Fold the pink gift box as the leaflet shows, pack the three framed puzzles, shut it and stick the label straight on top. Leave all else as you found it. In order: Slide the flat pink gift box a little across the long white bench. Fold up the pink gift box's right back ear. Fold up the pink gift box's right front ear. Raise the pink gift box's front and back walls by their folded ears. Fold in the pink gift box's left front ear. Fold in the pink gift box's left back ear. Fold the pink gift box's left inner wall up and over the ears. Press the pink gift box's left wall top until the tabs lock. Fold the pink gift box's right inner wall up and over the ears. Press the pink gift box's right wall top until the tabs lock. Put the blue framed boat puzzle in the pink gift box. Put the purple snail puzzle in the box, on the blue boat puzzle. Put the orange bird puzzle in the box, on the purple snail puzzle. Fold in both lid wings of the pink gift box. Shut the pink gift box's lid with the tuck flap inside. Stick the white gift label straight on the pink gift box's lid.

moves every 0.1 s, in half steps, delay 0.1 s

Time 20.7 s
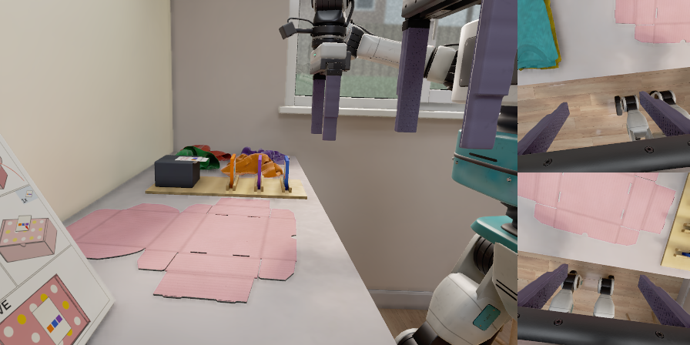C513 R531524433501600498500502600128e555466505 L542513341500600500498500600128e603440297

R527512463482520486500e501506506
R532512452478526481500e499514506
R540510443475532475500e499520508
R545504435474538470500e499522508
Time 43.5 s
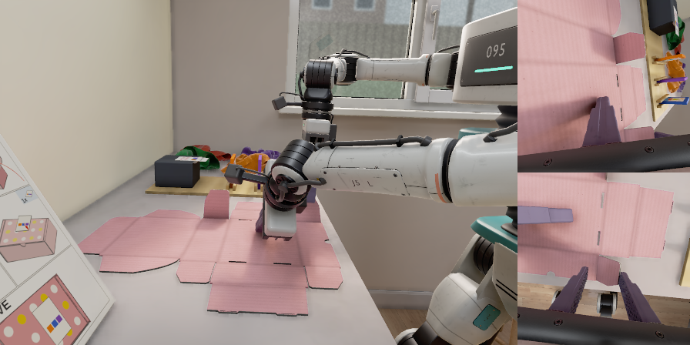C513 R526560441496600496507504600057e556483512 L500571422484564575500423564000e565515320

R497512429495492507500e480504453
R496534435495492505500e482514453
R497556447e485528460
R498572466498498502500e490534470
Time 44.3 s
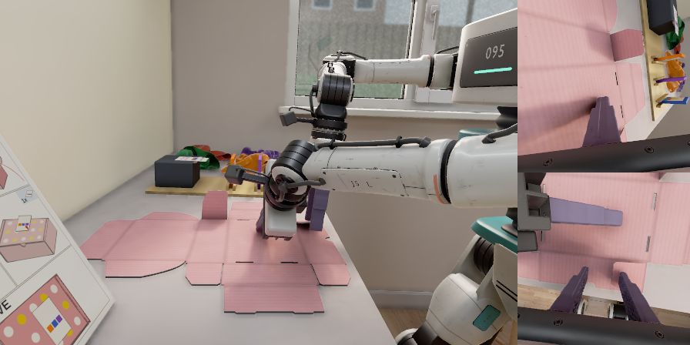C513 R526568419490599494501506600056e550487495 L500571422484563576500423564000e565516320

hold
R496504499
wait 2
R497494508500496500500
R502482516500494500500
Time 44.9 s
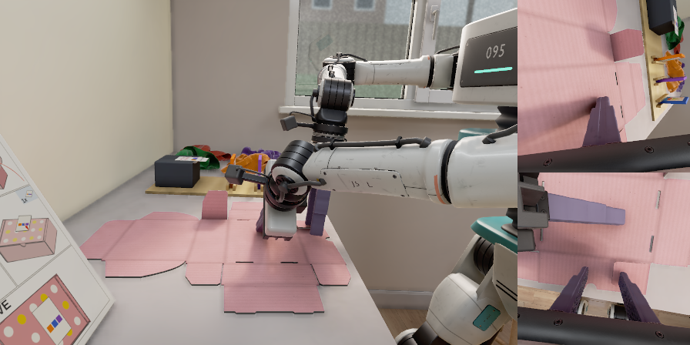C513 R526569419490599493500507600056e549488495 L500571422484563576500423564000e565516320

R512468534
R522462547500496498460
R533470555501500494460
R539484555501502492460
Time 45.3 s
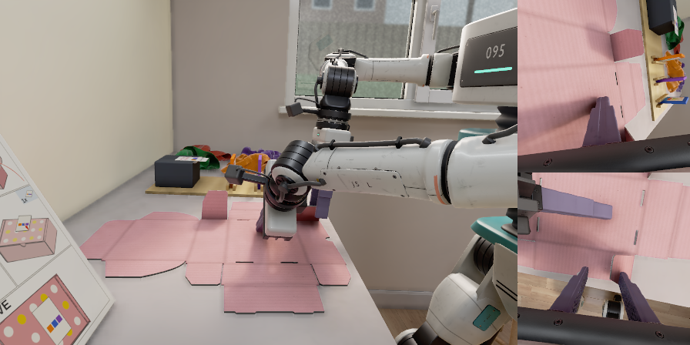C513 R529563425490599493497507600056e552485502 L500571422484563576500423564000e565516320

R536498547503502490500
R526504536505500491460
R513508526507498489478
R505510521507496489500
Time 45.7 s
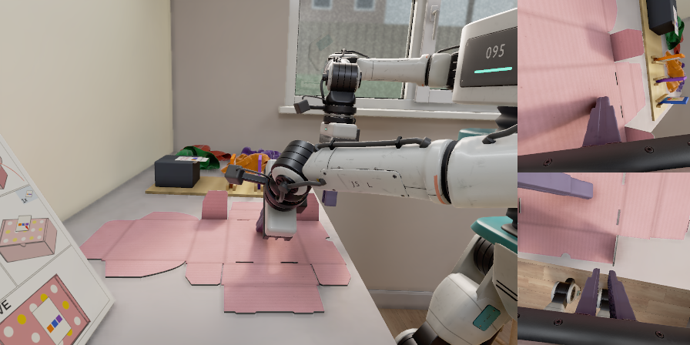C513 R537561436496600495498505600014e556484512 L500571422484563576500423564000e565516320

R498510518505496491500
R494508515505496491500
R485502508505498495500e495494491
R480496501502500496500e495488489
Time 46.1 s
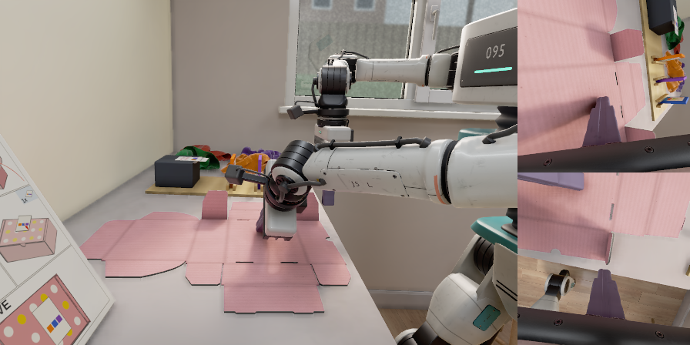C513 R537563440503600499495501600000e556484512 L500571422484563576500423564000e565516320

R474488501
R472482500501500496500
R466478498501500496500
R460480497501500496500
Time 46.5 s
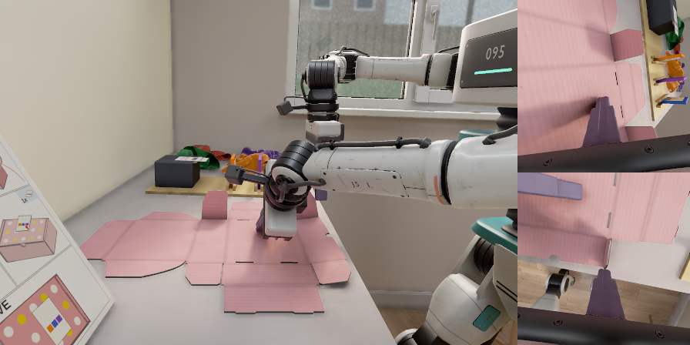C513 R533559440506600500495500600000e555482509 L500571422484563576500423564000e565516320

R452484498500500498500
R444490499500500498500
R438500498500500498500
R436510498501502496500
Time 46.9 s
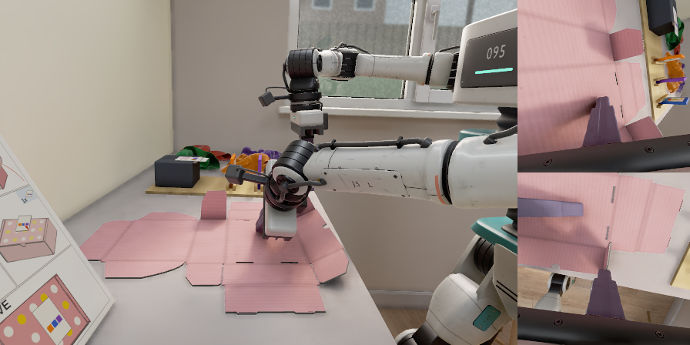C513 R524554439510599500495500600000e553481505 L500571422483563576500423564000e565516320

R442522499501502496500
R446530499501500496500
R458532501501500496500
R471530502501500496500
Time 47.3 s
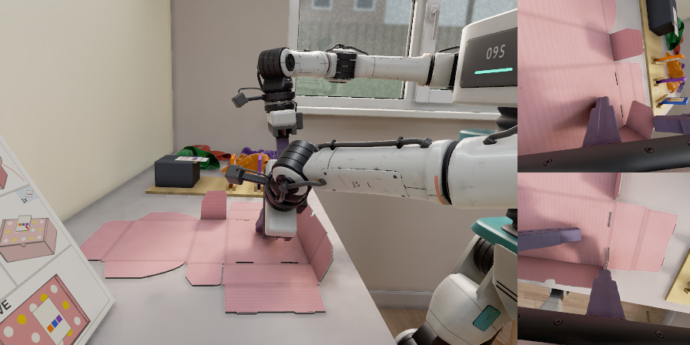C513 R512555439513599500495500600000e550483498 L500571422483563576500423564000e565516320

R486526502
hold
hold
hold
R506514503500494498500
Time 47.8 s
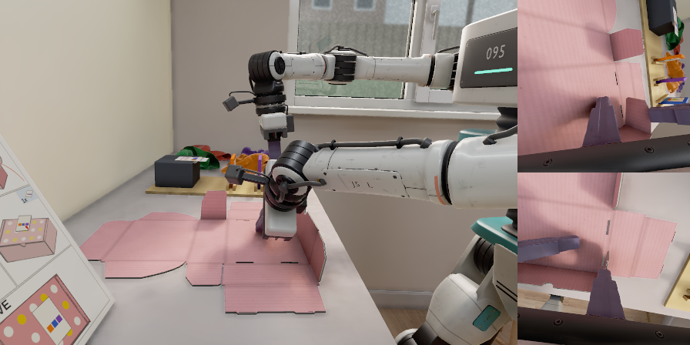C513 R509556438514599500496500600000e549484494 L500571422484563576500423564000e565516320

R510508503500486498500e500494502
R514498504498478498500
R516488504498470500500
R510478503496464501500
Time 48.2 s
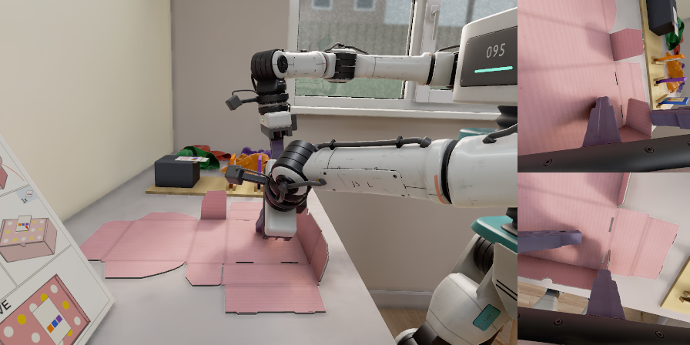C513 R511555439514599501486501599000e550482495 L500571422484563576500423564000e565515320

R502472502496462501500
R492474503496462499500
R484480500496460499500
R472488498496460501500
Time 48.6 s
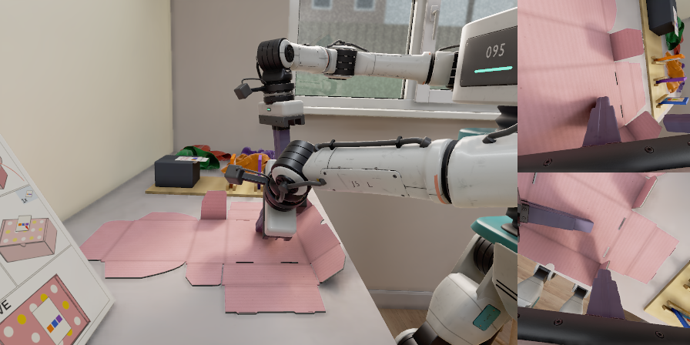C513 R513550439513599502459504591000e550480497 L500571422484563576500423564000e565515320

R464494499496462501540
R460500499496462499540
R456504496496462499540
R456506496496462501540
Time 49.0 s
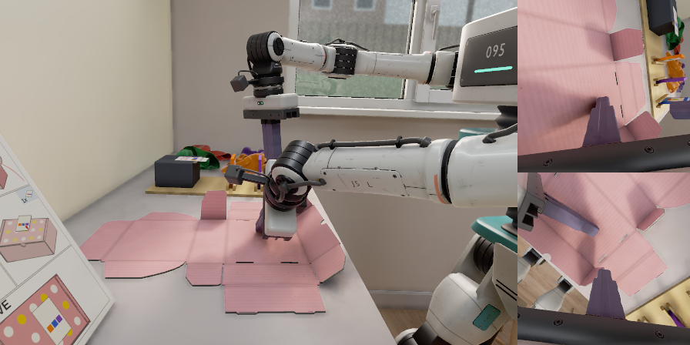C513 R506547439512599502435506575008e549480493 L500571422484563576500423564000e565515320

R456506498496462501540e494500467
R454506498496462501540e495496461
R454510496496460503540
R452512494498460504539
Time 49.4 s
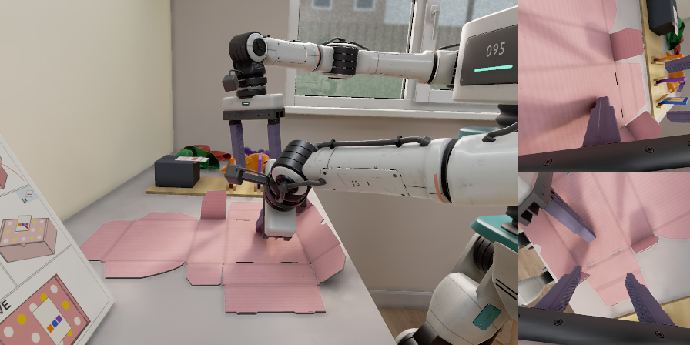C513 R498548439511599502418508557080e548481485 L500571422484563576500423564000e565515320

R454512494498464502500
R462510495498470504500
R470510498497476506500
R474508501497480508500
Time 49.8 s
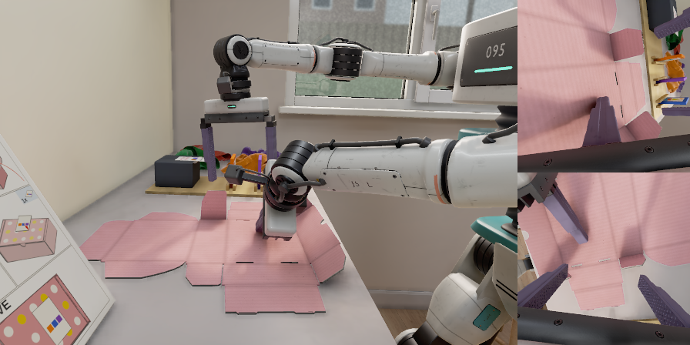C513 R488550438508600502405508529127e547483474 L500571422484563576500423564000e565515320

R476510497497480508500
R474520499499474508500
R474534497499470508500
R484544498499472506500
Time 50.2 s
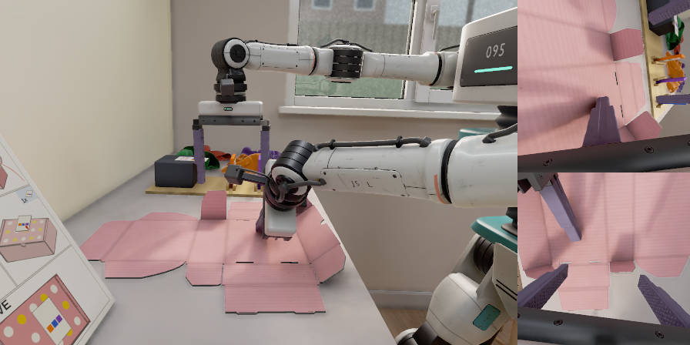C513 R483552437503600501401503512127e547484472 L500571422484563576500423564000e565515320

R498546500498478502500
R508530501499486496500
R516508502499494492500
R520486501501498490500
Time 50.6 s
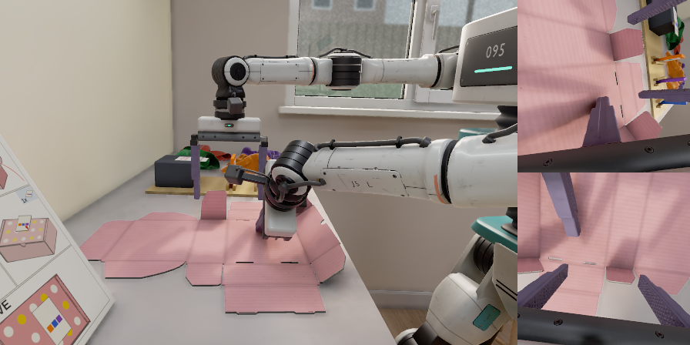C513 R482560437501600500400501495127e547488473 L500571422484563576500423564000e565515320

R522474503502500488500
R530476500502500486500
R536480501500500484500
R544486504500500484500
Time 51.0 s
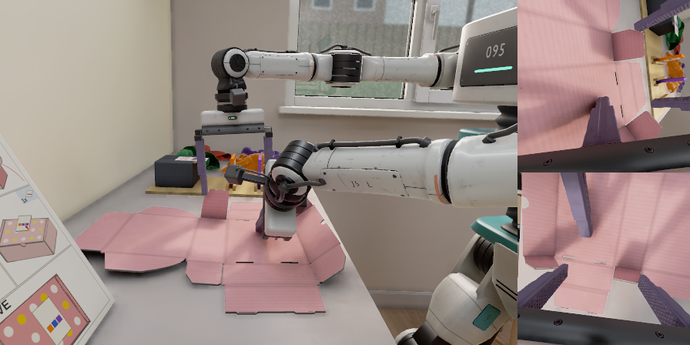C513 R487555438508600501401508494128e547486473 L500571422484563576500423564000e565515320

R552496505502500484500e498492532
R556508505501500492500e505494555
R558520503500500500500
R556530505499500504500
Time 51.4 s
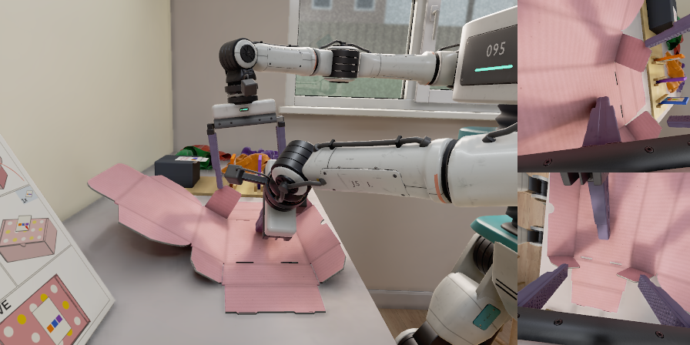C513 R496551438512599501401512494128e547483482 L500571422484563576500423564000e565515321

R546538504499500506500
R522536503499500506500
R496530501500500502500
R480528501500500498500
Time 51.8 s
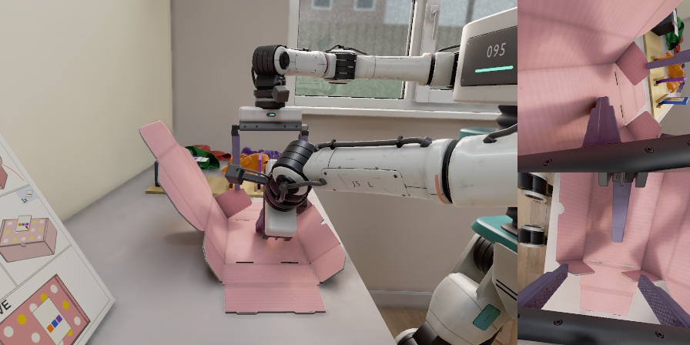C513 R504554438503600501400503494127e550484496 L500571422483563576500423564000e565515321

R476532501500500498500
R484540502500500498500
R494546501
R500550502
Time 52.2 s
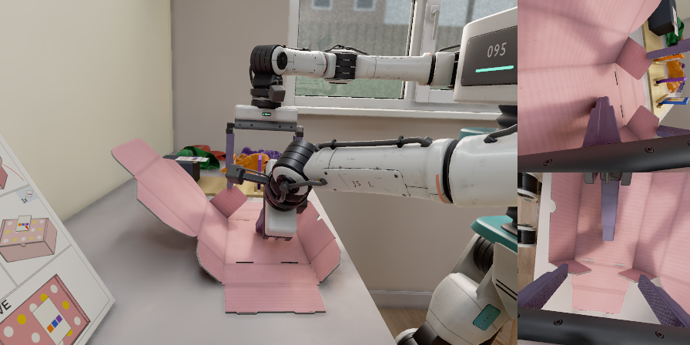C513 R499554438498600500400498494127e549484495 L500571422483563576500423564000e565515321

R504550502501500494460
R506550503501500492460
R506550503501500492460
R508548503501500492460
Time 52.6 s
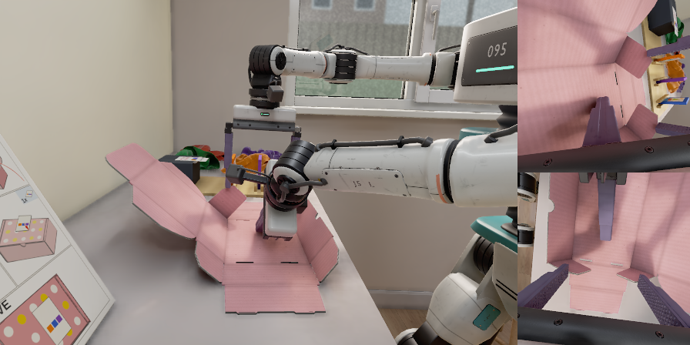C513 R499554438497600500400497494126e549484494 L500571422483563576500423564000e565515321

R504544502499500490460
R501538504499500492460
R499528504501500494461
hold
